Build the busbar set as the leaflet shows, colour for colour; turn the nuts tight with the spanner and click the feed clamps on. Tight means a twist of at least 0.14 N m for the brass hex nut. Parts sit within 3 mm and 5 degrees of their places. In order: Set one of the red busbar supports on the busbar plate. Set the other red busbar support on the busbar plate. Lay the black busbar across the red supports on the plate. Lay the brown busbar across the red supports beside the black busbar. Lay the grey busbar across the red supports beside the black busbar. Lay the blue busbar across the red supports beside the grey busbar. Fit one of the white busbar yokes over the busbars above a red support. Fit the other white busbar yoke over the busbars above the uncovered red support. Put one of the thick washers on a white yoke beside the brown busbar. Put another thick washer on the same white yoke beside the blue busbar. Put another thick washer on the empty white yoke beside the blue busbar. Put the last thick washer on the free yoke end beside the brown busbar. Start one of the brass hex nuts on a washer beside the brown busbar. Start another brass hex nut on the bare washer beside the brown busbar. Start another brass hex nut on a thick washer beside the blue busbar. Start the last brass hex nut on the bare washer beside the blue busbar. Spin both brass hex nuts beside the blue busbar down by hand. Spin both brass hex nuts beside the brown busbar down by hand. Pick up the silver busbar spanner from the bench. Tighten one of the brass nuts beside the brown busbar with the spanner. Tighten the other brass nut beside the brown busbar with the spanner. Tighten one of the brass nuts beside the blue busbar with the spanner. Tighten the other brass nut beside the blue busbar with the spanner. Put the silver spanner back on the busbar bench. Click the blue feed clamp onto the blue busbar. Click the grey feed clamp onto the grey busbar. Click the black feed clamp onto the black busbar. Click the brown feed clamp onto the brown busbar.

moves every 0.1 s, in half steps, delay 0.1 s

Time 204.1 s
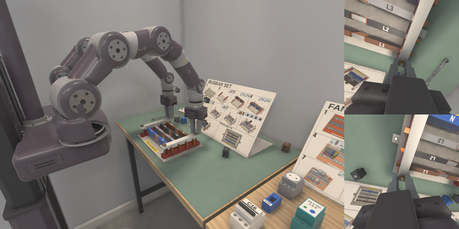C522 R522604450500600500417500556021e485499416 L490605502499600500436500577021e446498481

hold
R496496499 L497496498
R497484498 L497484498
R499472494500498500500 L497472500500496500505
R501462471500488500500 L493462507500478500500
R505458445500478500500 L485462514500454500500
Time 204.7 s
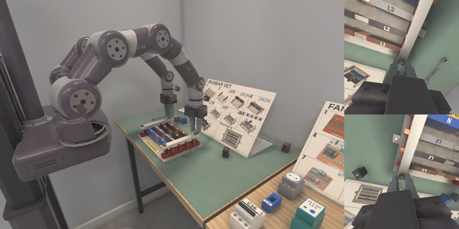C522 R522599447500600500415500552021e484494414 L490600503500600500431500572026e444494480

R510470414500466500500 L479476522500428500500
R515486387500454500500 L475492531500408500500
R516494378498450499500 L473502534500400500500
R516496378497450500500 L471504536500398500500
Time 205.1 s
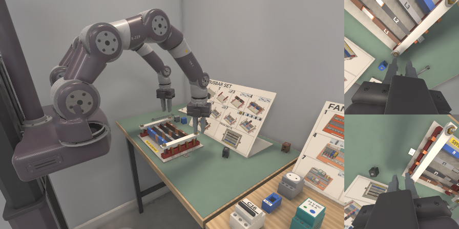C522 R525595429500600501404500528021e485486401 L486598508500600500403500525026e441492484

R515496377497450500500 L470504535500398500500
R513496376498450499500 L470502535500398500500
R515496377498448499500 L470502535500398500500
R515496377497450500500 L470502535499398502500
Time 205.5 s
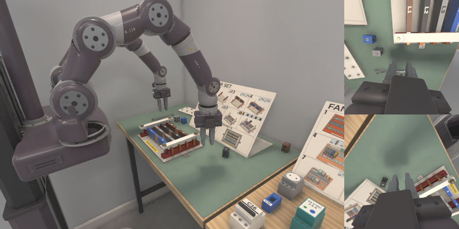C522 R529594402500600501401500490021e488482386 L480599516500600500414500449026e438492489

R516496383498452499500 L471502536499398502500
R514496389498454499500 L471502536500398500500
R510496414497464500500 L473504534500400500500
R506496440497476500500 L471504536500398500500
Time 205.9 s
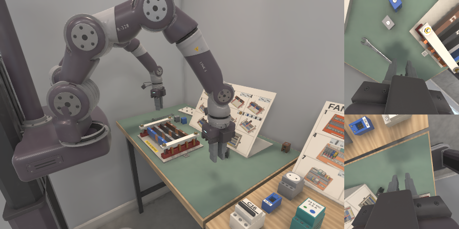C522 R532594378500600501410500456021e489481373 L474600524500600499475499403026e434493494

R502498470498488499500 L470502538500398500500
L470502535500400500500
R498498499 L470502535500398500500
L471502536500398500500
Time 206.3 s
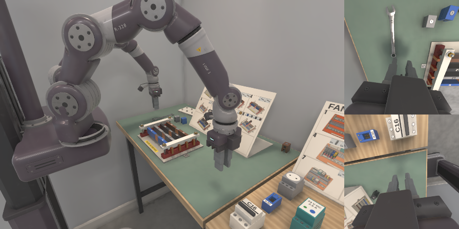C522 R533593372500600501414500449021e489482371 L467601533500600499560499420026e431494498

L471502536500398500500
L470504535500398500500
L470504535500398500500
L473502534500400500500
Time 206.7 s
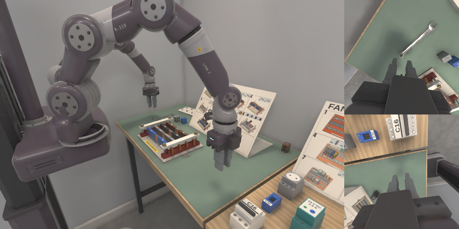C522 R533593372500600501414500449021e489482371 L461602540500600499597500476026e428496503

L473502534500400500500
L471502536500398500500
L473502534500402500500
L473506530500408500500
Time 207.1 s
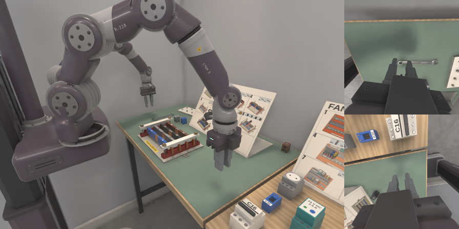C522 R533593372500600501414500449021e489482371 L456602549500600499586500551026e424498508

L479514522500430500500
L487518515502454501500
L493512507502478501500
hold
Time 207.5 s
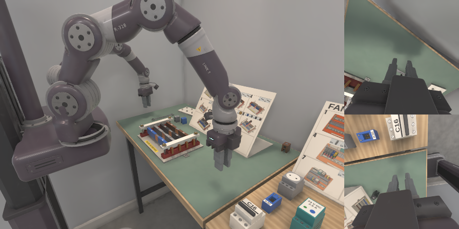C522 R533593372500600501414500449021e489482371 L452606553499600499554501584026e423502510

L498498499501500498500
hold
hold
B501500499
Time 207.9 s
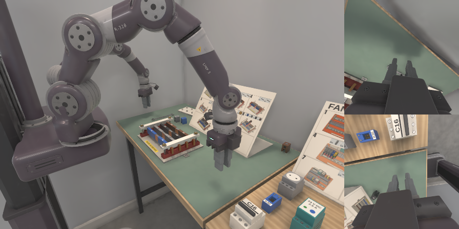C522 R533593372500600501414500449021e489482371 L452606553500600500553500585026e423501510

B505495489
B511487472
B516480456
B519477450
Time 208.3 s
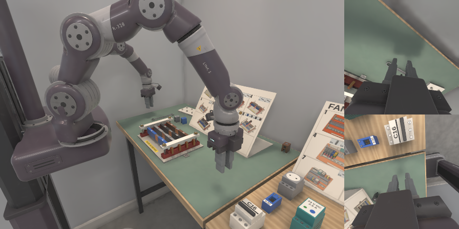C522 R534593364500600500411500454021e493482361 L464606549501600499558500581026e437502506

B518478453
B513485467
B506493485
hold
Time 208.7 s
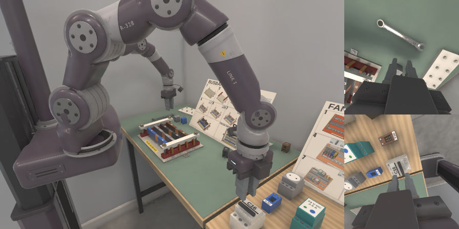C522 R541594341500600501406500465021e496481349 L494606534499600500568500574026e456501498

hold
hold
hold
hold
